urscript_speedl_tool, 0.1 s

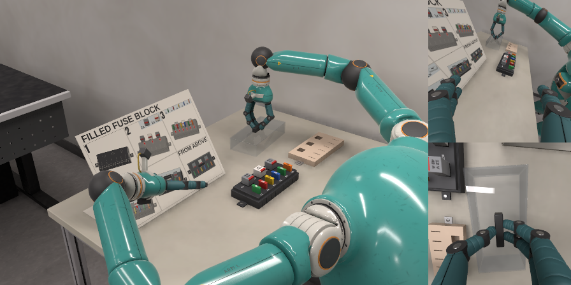R 126 706 1449, -5 100 -5, -82 -1 57, 8, tips 0 -13 145, 12 12 146, -12 12 146. L -117 619 964, 51 44 74, 86 -19 -47, 126, tips 0 75 145, 12 -74 147, -12 -74 147. Base. Camera 814, -2 47 88, 100 4 0

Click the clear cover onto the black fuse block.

speedl(in_tool([0.144, -0.113, -0.100, 0.00, 0.00, 0.00]), a=5) # right
rq_move(255) # right
set_thumb([0.000, 0.000, 0.000]) # right
set_index([0.000, 0.000, 0.000]) # right
set_middle([0.000, 0.000, 0.000]) # right
speedl(in_tool([0.000, 0.000, 0.000, 0.00, 0.00, 0.00]), a=5) # left
rq_move(0) # left
set_thumb([0.000, 0.000, 0.000]) # left
set_index([0.000, 0.000, 0.000]) # left
set_middle([0.000, 0.000, 0.000]) # left
set_base([0.000, 0.000, 0.00])
